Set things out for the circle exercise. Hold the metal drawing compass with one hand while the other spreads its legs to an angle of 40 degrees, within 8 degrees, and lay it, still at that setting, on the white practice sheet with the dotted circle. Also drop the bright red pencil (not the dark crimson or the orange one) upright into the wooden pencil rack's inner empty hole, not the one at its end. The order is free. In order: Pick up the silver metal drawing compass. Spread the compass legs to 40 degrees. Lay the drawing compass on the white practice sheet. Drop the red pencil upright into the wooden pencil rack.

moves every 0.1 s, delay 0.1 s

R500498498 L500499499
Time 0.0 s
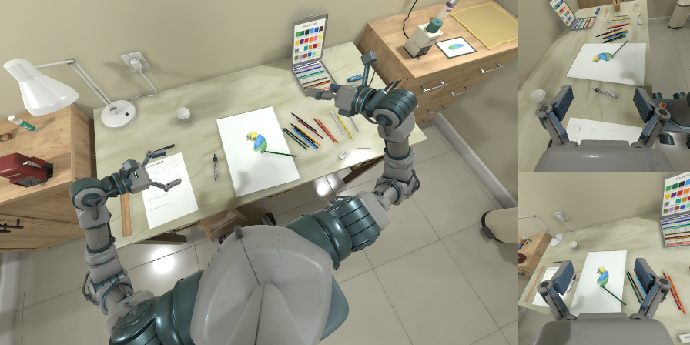C569 R545614361442542569581535547096e617655299 L430644310571545553549523416096e383671221

R500495498 L500495498e495492497
R500487498e494495504 L499487498501500500500e489477492
R500479498501500500500e491489506 L499479498e486464489
R500476498e493484505 L499476498e488461491
R500479498e495483503 L499479498e491465492
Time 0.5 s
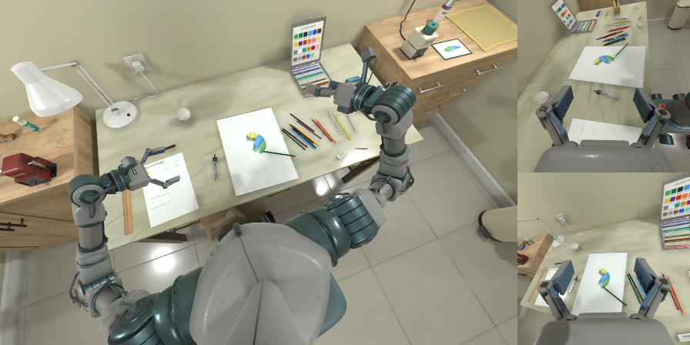C569 R543613364441542570581535547096e613656304 L429643313571545553549523416096e376664220

R499485499e495488502 L499486499e493472493
R499493499499500500500e496495502 Le494482495
hold
L500499499500500500500
R500498499
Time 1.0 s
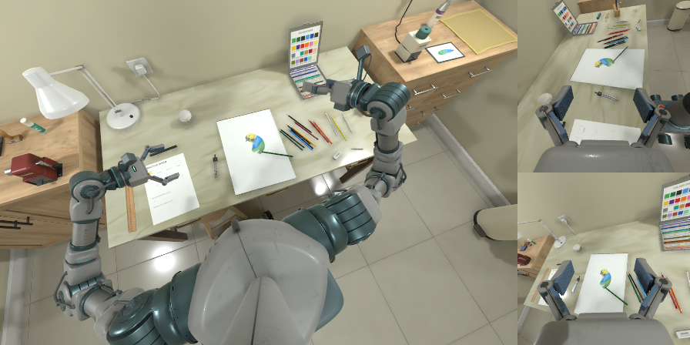C569 R542614366441542569581535547096e610658306 L428644315571545553549523416096e373660219

hold
hold
B499493500
B496482500
B494469500
B492458500
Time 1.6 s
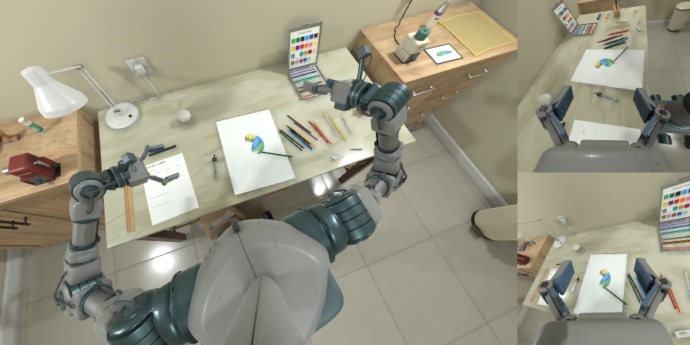C569 R544613367442543569581534547096e616658308 L429644316572544554549522416096e379660222

B490448500
B488442500
B487440500
L501498499 B488440500
B488442499
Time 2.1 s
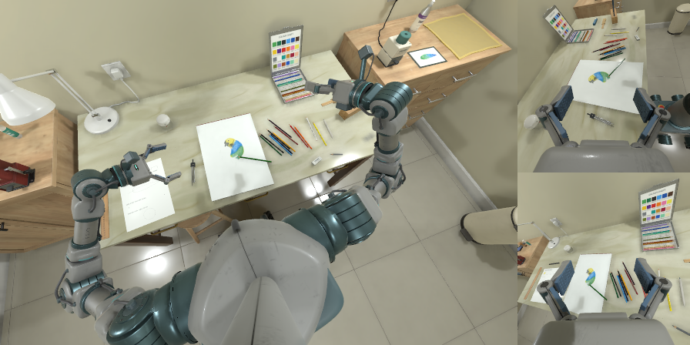C569 R544615367441542569581535547096e614659307 L429644316571545553548523416096e377660222

B489447499
B491455500
B493464500
B495474500
B497487500
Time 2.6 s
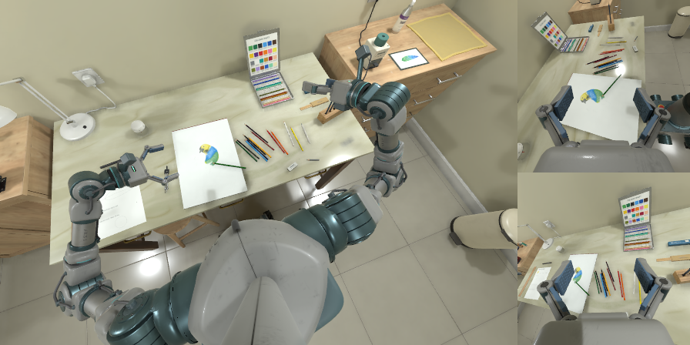C569 R541615366441542569581535547096e609657306 L426643314571546553549523416096e371660218

hold
hold
hold
hold
hold
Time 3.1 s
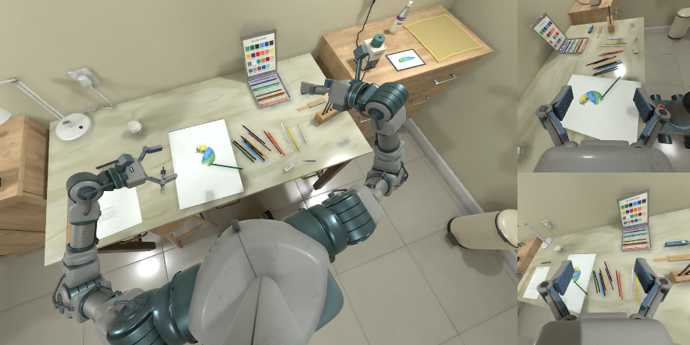C569 R541614366442542569581534547096e611657307 L427644315572545554549523416096e373660219

hold
hold
hold
hold
R497499498500500500460 L498500499500499500460 B500500500
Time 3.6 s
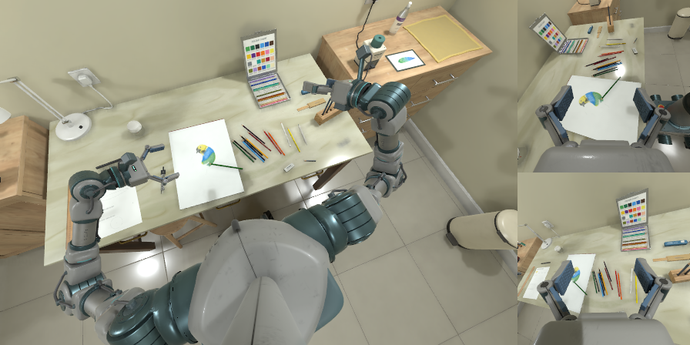C569 R542614366441542569581535547096e610658306 L428644315571545553549523416096e372660220

R484504496497499503460 L493505501497495500460
R469510495494497506460 L488510503494490501460
R460514495493496508460 L484513504492487501460
R455516493492496508460 L482515504491486501470
R454517492491495509474 L482516505491485501500
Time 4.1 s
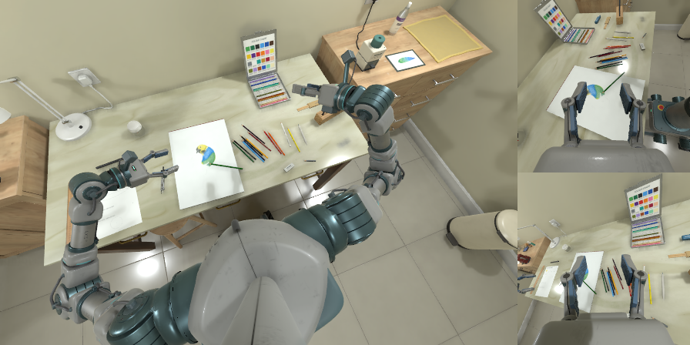C569 R529620365435543563575546547041e608658309 L422649317562551559561515422040e371658217

R454516493491495509500 L482516505491485502500
R454517494492496509500e477514513 L482515505490485502500
R453517493492496509500 L482515505490484502500
R453517492491495510500 L483515505491485501500
R454516492491495510500 L483516504491485501500
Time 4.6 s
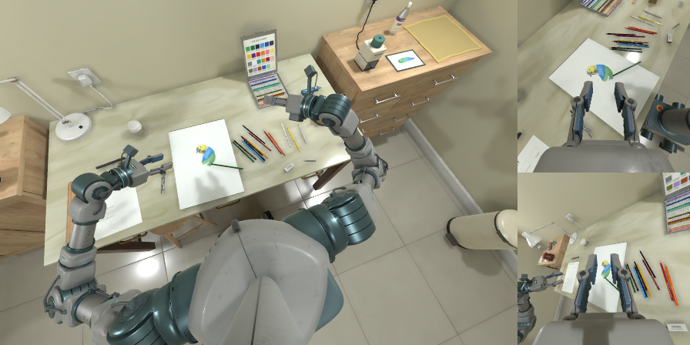C569 R503629362423540550562565543023e596665316 L413658321543564564581505441037e370656217

R455517490491495510500 L483516504491485502500
R455518487491495510500 L483515504491485502500
R456519484491495510500 L483515505491485502500
R458519481490495510500 L484515504490485502500
R460519478490495510500 L484515504490485501500
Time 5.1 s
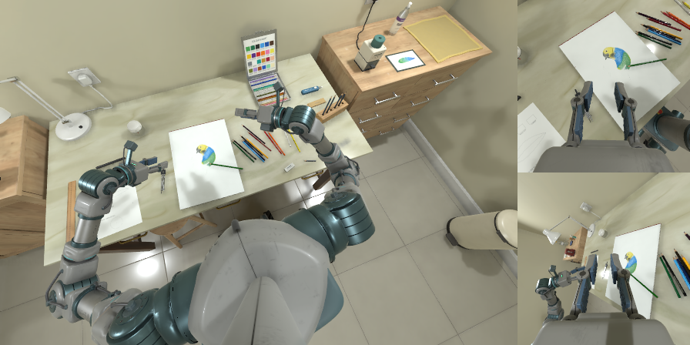C569 R479639355412533536545582535023e578679314 L404668324523576561594499466037e371657221

R462519474490495510500 L484516505491485501500
R464519471490495510500 L483517505491485502500
R466519469490495510500 L484517505491485502500
R467519468490495510500 L484520505490485502500
R468519467490495510500 L484523505491485502500
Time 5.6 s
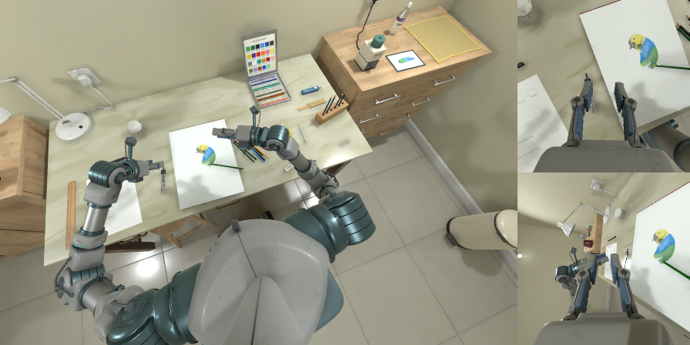C569 R459650341405521522526594522023e564692299 L394678328506586550600497494037e373658229

R469518468491495510500 L485529506492487502500
R470518469491495510500e486511472 L488534507493489501500
R473516471491496509500e489508476 L493536508496493501500
R476515474492496508500 L498536507
R480512478494496507500 L501532505
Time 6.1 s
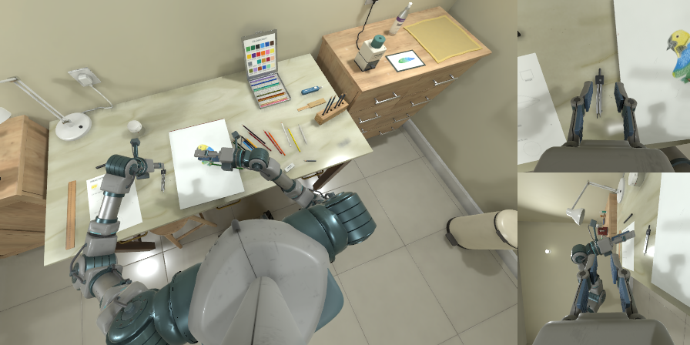C569 R442660325401506511507600506023e556698284 L388696332495592539599499514037e378663234

R484509483495497506500 L502526504
R492505490 L501513502
L501503500
R502498499500500500500
R502498500
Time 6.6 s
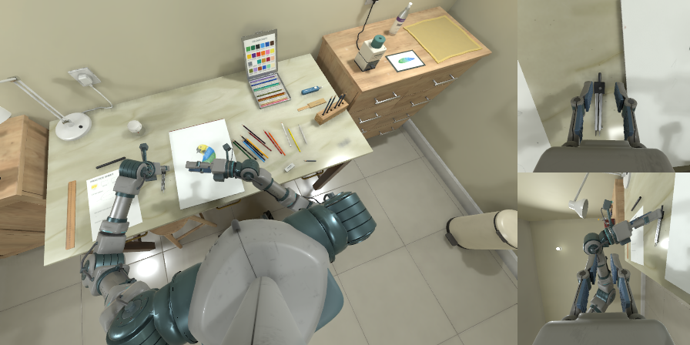C569 R436663319400500507500600500023e555699280 L387706334495592539599500513037e380666234

hold
hold
L502497500
R502497500 L502496500
hold
hold
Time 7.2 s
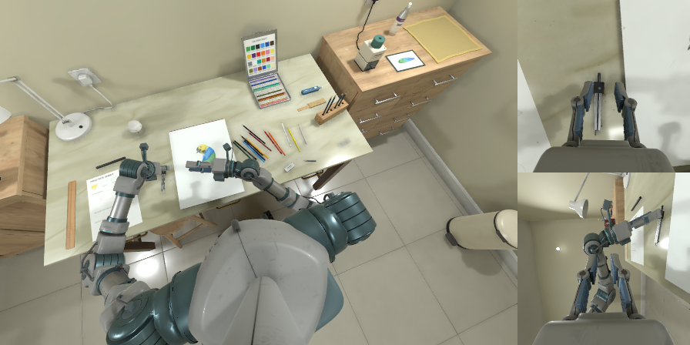C569 R436663319400500507500600500023e554698281 L388705334495592539599500513037e380666234

hold
L501499499
R502499499 L500501500
L498502500
L498502501
L498502501
L498502501
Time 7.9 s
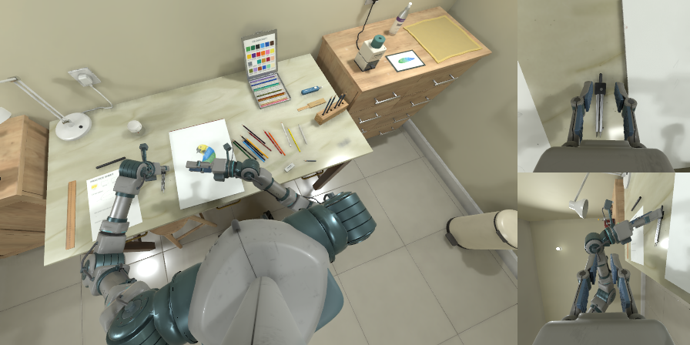C569 R436663319400500507500600500023e555699280 L387707334495592539599500513037e380666234

L498502501
L499502501
L499503500
L500503500
L501503500
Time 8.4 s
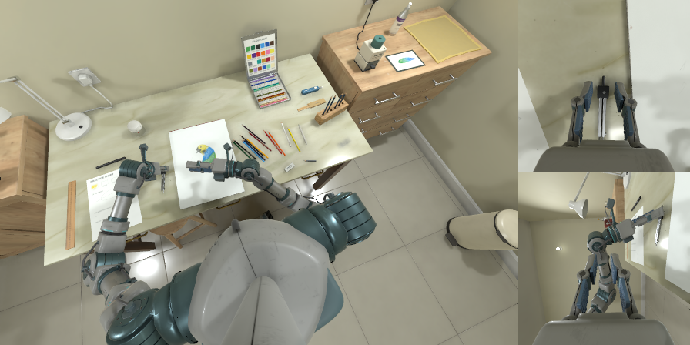C569 R436663319400500507500600500023e555699280 L385709335495592539599500513037e381666234

L501503500
L501504499
L501504499
L501498500
hold
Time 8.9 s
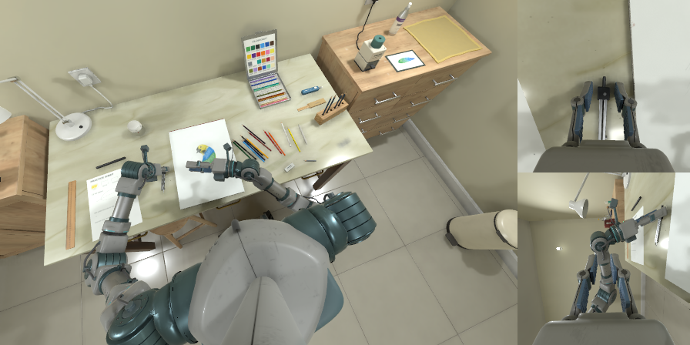C569 R436663319400500507500600500023e554699281 L385711335495592540599500513037e381667235

L501498500
hold
hold
hold
L501498500500500500463
hold
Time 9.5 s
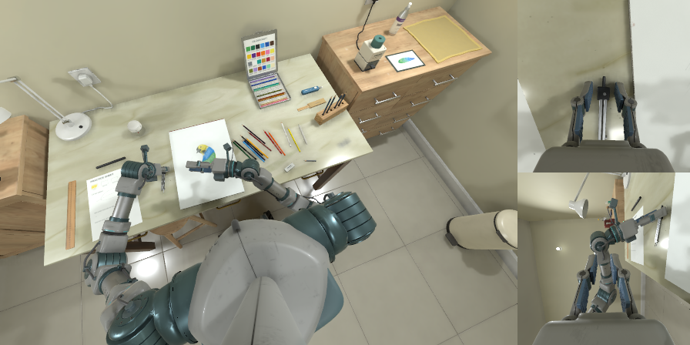C569 R436663319400500507500600500023e555699280 L385711335495592539599500513037e381667234

hold
hold
hold
hold
L502482500500501500500
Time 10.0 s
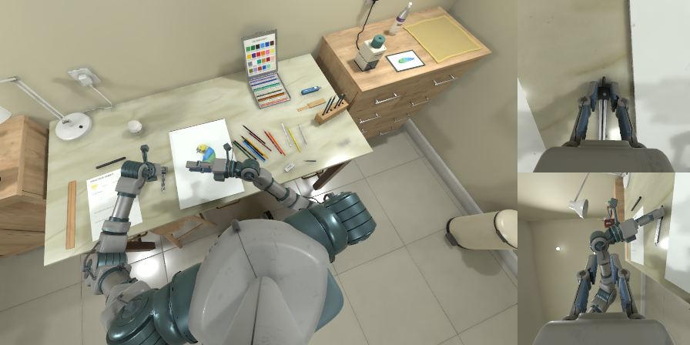C569 R436663319400500507500600500023e555699281 L385711335495592539599499513021e381667234

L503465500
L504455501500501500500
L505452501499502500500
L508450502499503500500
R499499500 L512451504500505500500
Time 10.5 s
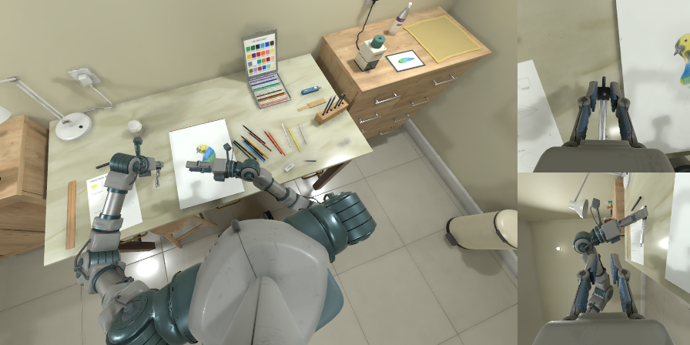C569 R436663319400500507500600500023e555699281 L387691335496592539599500511021e377659238

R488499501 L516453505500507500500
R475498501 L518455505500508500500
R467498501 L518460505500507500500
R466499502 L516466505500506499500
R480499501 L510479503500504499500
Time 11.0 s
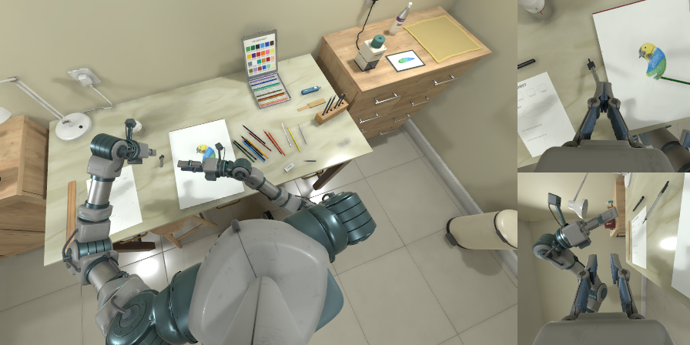C569 R424663319400500507500600500023e542698282 L395668338501592540600500498000e376651248

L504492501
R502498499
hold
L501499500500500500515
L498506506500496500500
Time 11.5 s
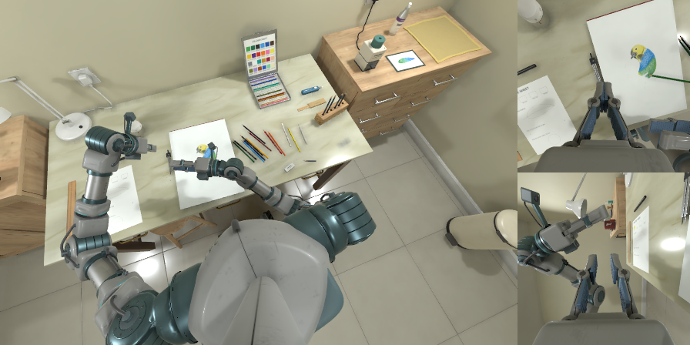C569 R421663320400500507500600500023e540698282 L396665339502592539600499496000e376650249

L493515515501491501500
L489523523501487501500
L487527527501485501500
L487530527501485501500
L488532526501486501500
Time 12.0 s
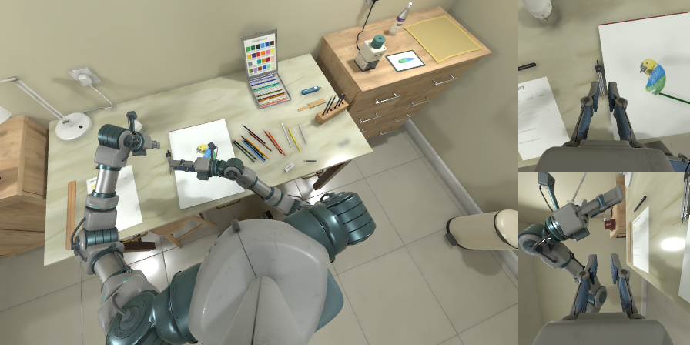C569 R421663320400500507500600500023e540698282 L391676350494592540599499516015e382654255

L490535521501489501500
L493538516501493501500
L496537510
L498534507501499501500
L499529505
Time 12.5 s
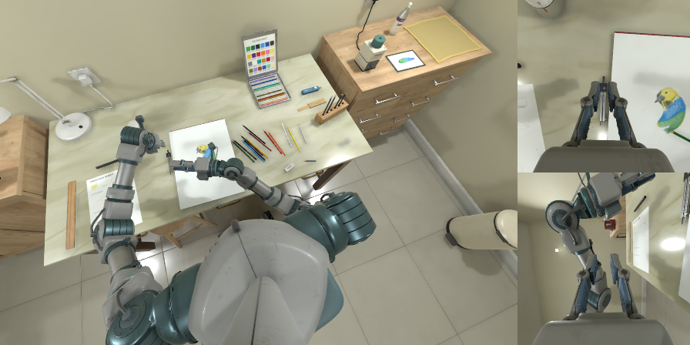C569 R421663320400500507500600500023e540698281 L386696359488592539595500530015e388658259

L500525504
L500515502
L501505501
hold
hold
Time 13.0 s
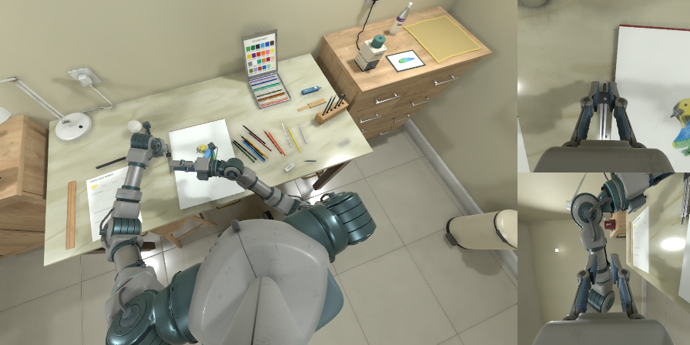C569 R421663320400500507500600500023e540698281 L386706361488591539595500530015e391661260

hold
L501499499
L500501500
L500502501
L500502502
L500503501
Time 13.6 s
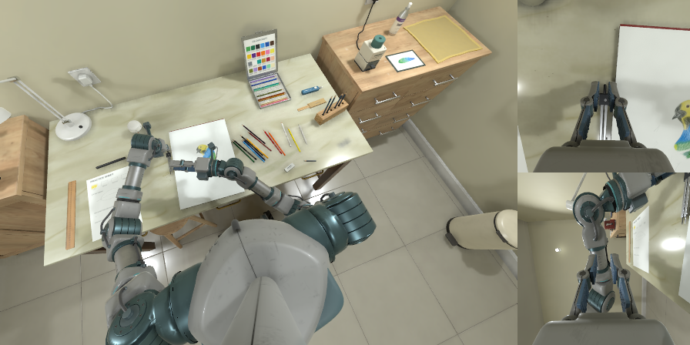C569 R421663320400500507500600500023e540698281 L385707362488591539595500530015e391661260

L501504499
L501504499
L501503499
L501503499
L501504499
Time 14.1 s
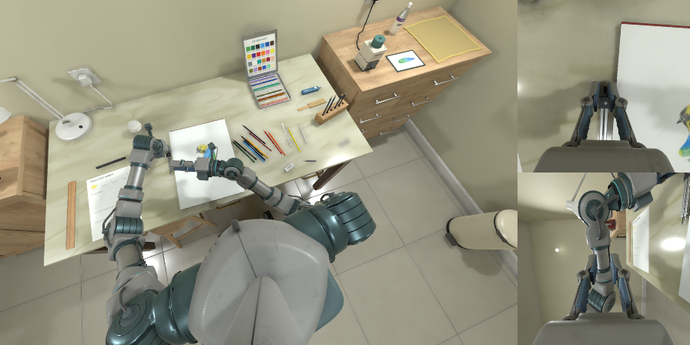C569 R421663320400500507500600500023e540698281 L385710362488591539595500530015e392662260

L501504499
L501498499
hold
hold
hold
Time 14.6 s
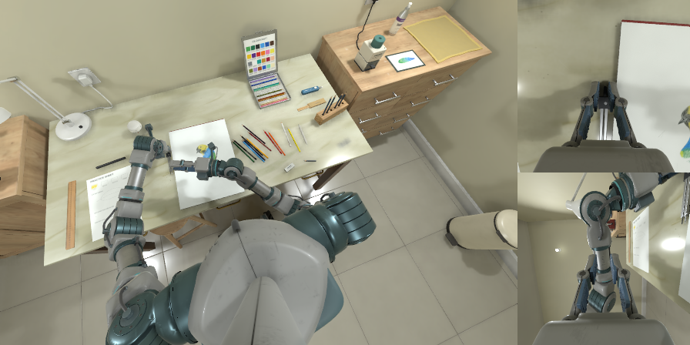C569 R421663320400500507500600500023e540698282 L385711362488591539595500530015e392662260

hold
hold
L501498500500500500485
hold
hold
hold
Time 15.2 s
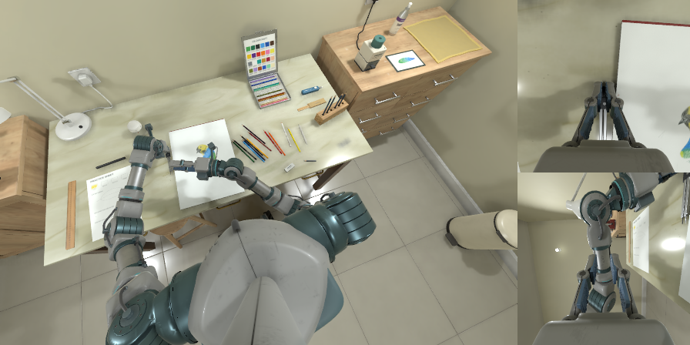C569 R421663320400500507500600500023e540698281 L385711362488591539595500530005e392661260

hold
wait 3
L496497498
L492497496
L490498496
L491499496
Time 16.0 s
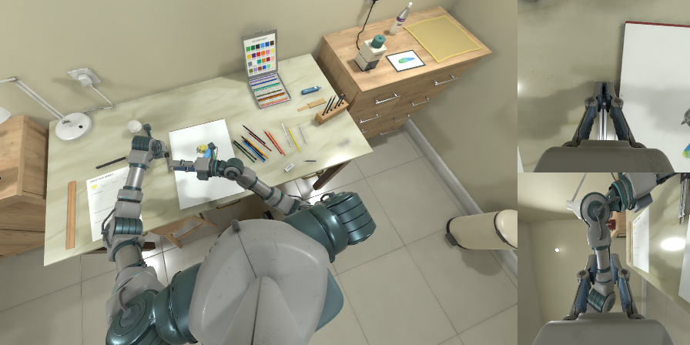C569 R421663320400500507500600500023e540698281 L383710361488591539595500530005e390661259

L495498498
hold
hold
hold
L501498499500500501531
hold
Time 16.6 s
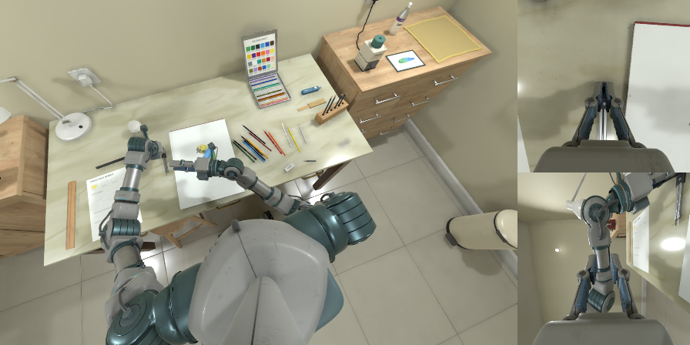C569 R421663320400500507500600500023e540698281 L380711360488591539595500530005e390661259

hold
hold
hold
hold
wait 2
L503498496
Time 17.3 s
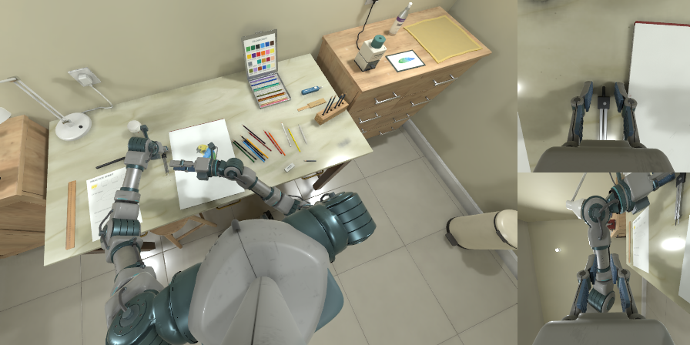C569 R421663320400500507500600500023e540698281 L380711360487591539595500530037e390661259

L504498492501499500500
L504499491501498500500
L504499492
L503499495
hold
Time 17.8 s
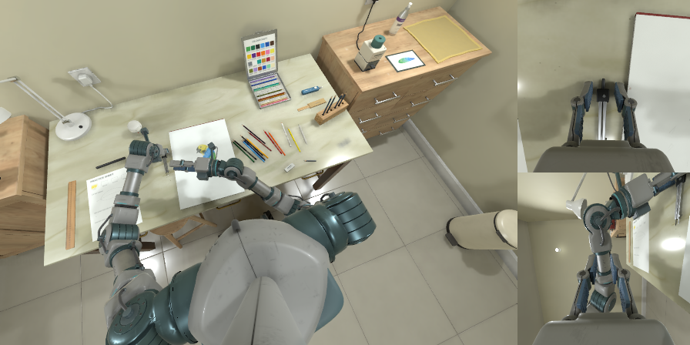C569 R421663320400500507500600500023e540698282 L382711357487591540595500532037e388663255

hold
L501498499499500500463
hold
hold
L501499500
hold
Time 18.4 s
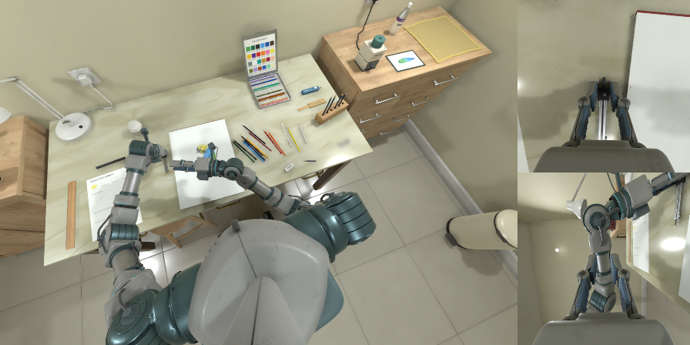C569 R421663320400500507500600500023e540698282 L382711357487591539595500532021e388662255

hold
L502481499
L504463497500502500500
L505451495500503500500
L507448494500504500500
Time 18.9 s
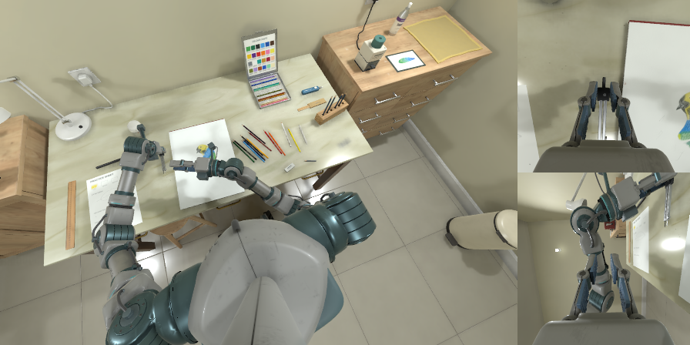C569 R421663320400500507500600500023e540698281 L383698355488591540596500529021e385659254

L511448490500506500500
L516450485500510500500
L520453481500513500500
L522456479499514500500
L522461479499514499500
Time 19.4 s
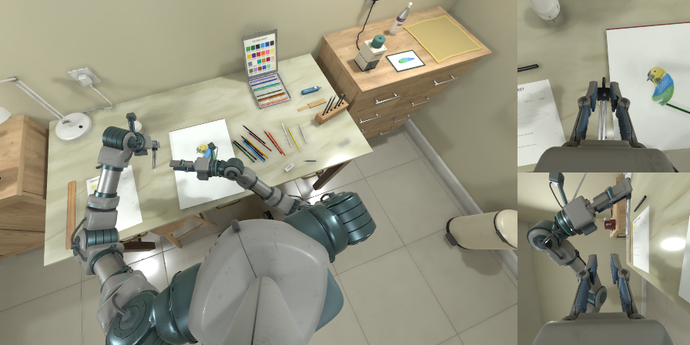C569 R421663320400500507500600500023e540698282 L391673347494591542599501511021e378651251

R499498500 L521465481499513499500
R489499501 L518470483499511500500e496494499
R478499502 L515476486500509500500
R474499502 L509485492500505499500
R476499502
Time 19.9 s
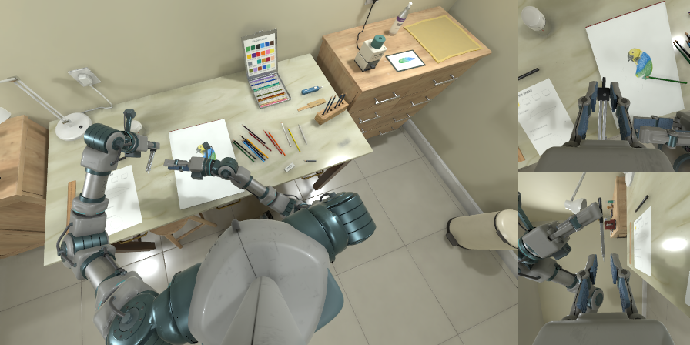C569 R413663320400500507500600500023e533696283 L399660339502591542600500493021e375648249

R480500502
R485499501
R493498500
hold
hold
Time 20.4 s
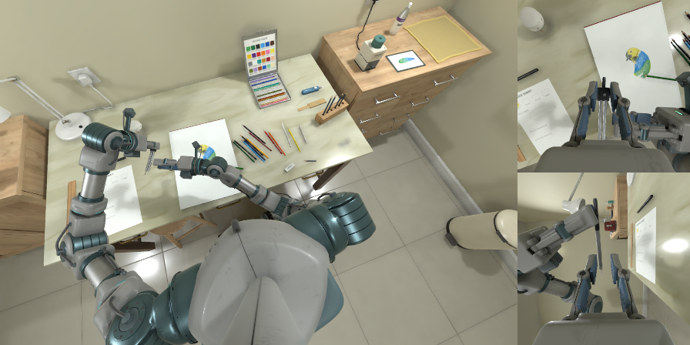C569 R406663321400500507500600500023e527695284 L399660339503591542600500493021e376647250

hold
hold
R501498499
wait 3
R496495499
R490493500
R489494500
R492498500
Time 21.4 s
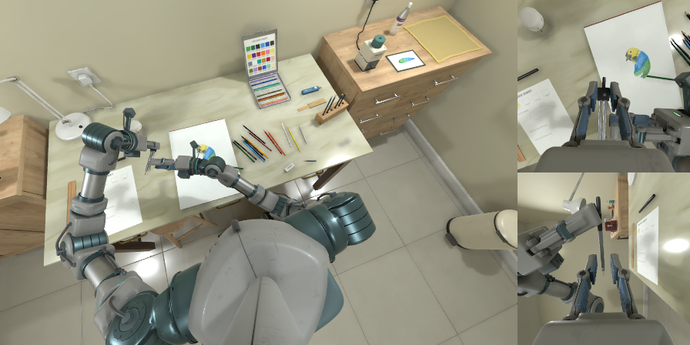C569 R402662321400500507500600500023e523693284 L399660339503591542600500493021e376647250

R496498500
hold
hold
R502498500500500500478
hold
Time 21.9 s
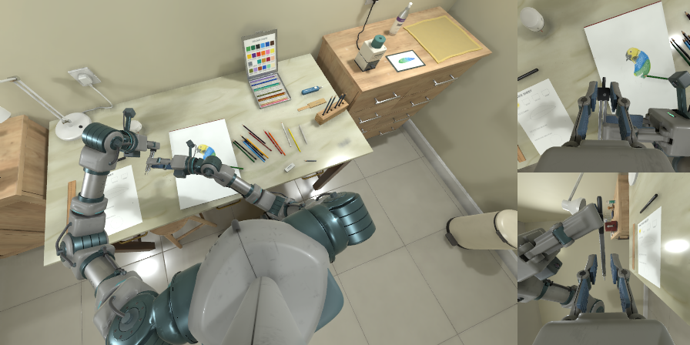C569 R401662321400500507500600500023e522693284 L399660339503591542600500493021e376647250

hold
hold
hold
hold
R504498500499496500500
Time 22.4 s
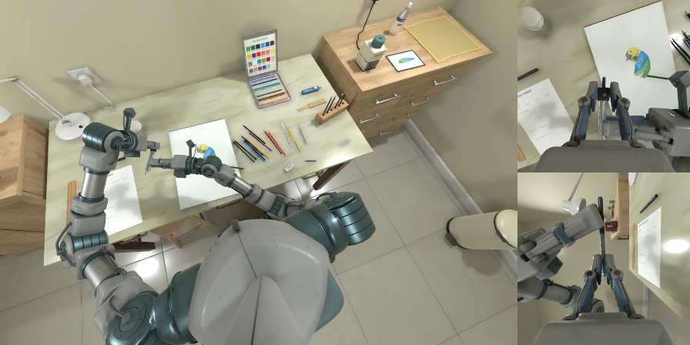C569 R401661321400500507500600501006e522693285 L399660339503591541600500493021e376647250

R506498500499492500500
R507498501499489500500e513492534 L501498500500502501500
R508498502499488500500
R509498502500488500500
R509498502500488500500
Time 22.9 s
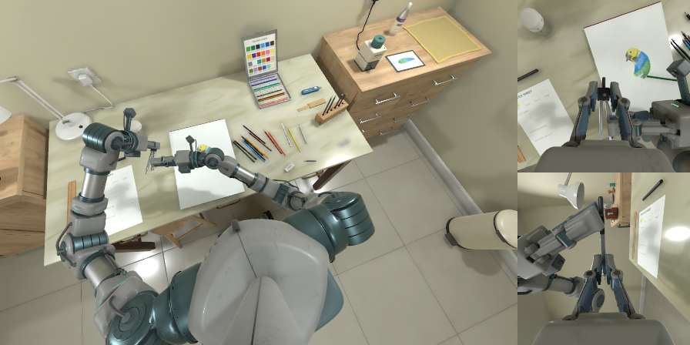C569 R403662322401500487500600500006e528690299 L399660339503591542600500493021e376648250

R507498502500490500500
R506498501499493500500
R505498501500495500500
R505498501500496500500
R505498501500496500500
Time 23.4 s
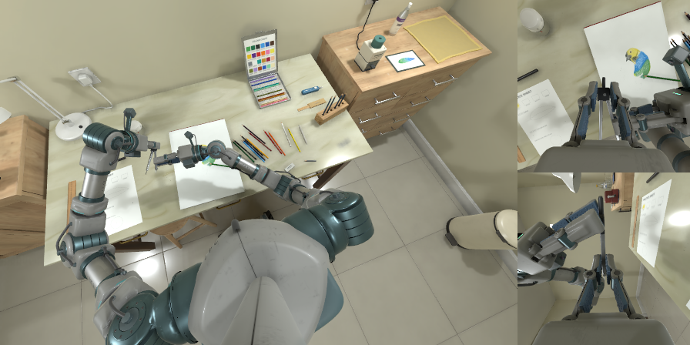C569 R405662322403500474500600500006e529687305 L399660339503591542600500493021e376648250

R505498502500495500500
R505498502500495500500
R505498502500496499500 L500498499500502500500
R505498501500496500500
R505498501500495500500
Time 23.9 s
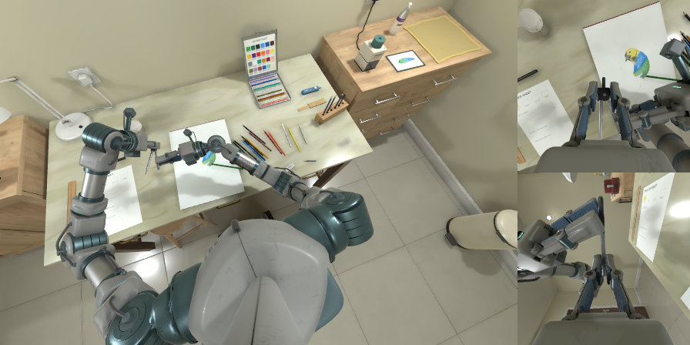C569 R406662323406500465500600500006e528685308 L399660339504591542600499492021e376648249

R505498502500495500500
R505497502500495500500 L500498499
R507498503500492500500
R508498504500489500500
R508497505499488500500
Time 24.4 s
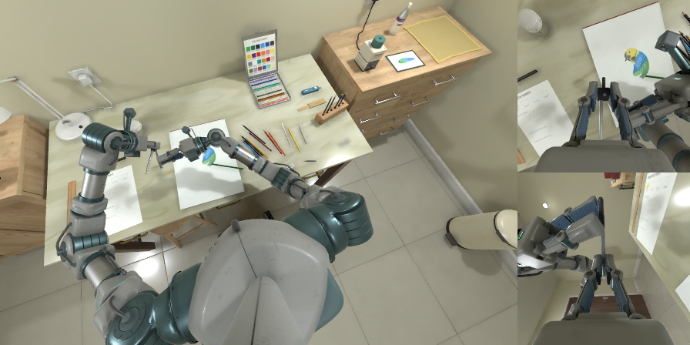C569 R408662324412500452500600500006e525681312 L400660339504591542600499492021e376648249

R507497505499490500500
R506497504500493500500
R505497502500496500500 L500498498500502502500
R505497502500497500500
R505497502500497500500
